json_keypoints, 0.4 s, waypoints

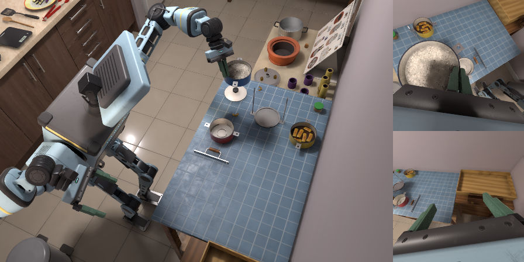R 379 -311 453, 78 17 -60, 30 -95 12, 110. L 484 418 326, 44 -37 -82, -63 -77 1, 4. Base. Camera 874 -532 1376, -30 49 -82, 91 41 -9
{"right": {"points": [285.1, -331.6, 525.0, 359.1, -249.3, 445.2, 398.5, -372.2, 460.7]}, "left": {"points": [431.0, 461.8, 424.4, 476.4, 408.5, 326.2, 491.5, 426.9, 326.1]}, "base": [0.0, 0.0, 0.000]}

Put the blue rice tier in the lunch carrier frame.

{"right": {"points": [285.5, -331.1, 525.4, 359.3, -248.4, 445.7, 398.6, -371.4, 460.6]}, "left": {"points": [431.4, 462.0, 425.5, 477.5, 410.6, 326.8, 490.2, 426.1, 326.7]}, "base": [4.3, 20.5, 0.000]}
